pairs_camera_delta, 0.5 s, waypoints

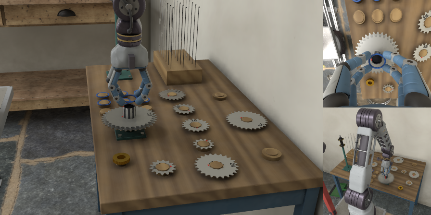R -85 -29 1035, -4 87 49, 98 -6 18, 26, tips 19 -21 146, 18 21 146, -18 21 146, -18 -21 146. Base. Camera 519, 1 -91 -42

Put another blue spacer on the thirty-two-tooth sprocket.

position x=-1 y=+16 z=+3 rotation rx=+0.5 ry=+0.0 rz=+0.1 grip=-15 thumb thumb_x=+0 thumb_y=+3 thumb_z=-1 index index_x=+0 index_y=-4 index_z=-1 middle middle_x=+0 middle_y=-4 middle_z=-1 ring ring_x=+0 ring_y=+3 ring_z=+0 | base forward=+0 left=+0 turn_left=+0.0
